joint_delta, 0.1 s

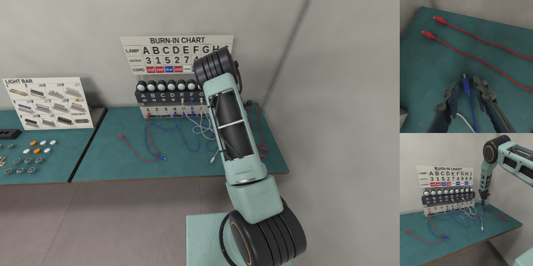R joints -15 57 -30 95 -2 15 59, 628 -170 25, 27 -41 -87, -83 -56 1, 30. Torso joints 356. Camera -3 130 708, 64 -4 -77, -6 -100 0

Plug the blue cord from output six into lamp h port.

R502497502503498497496480
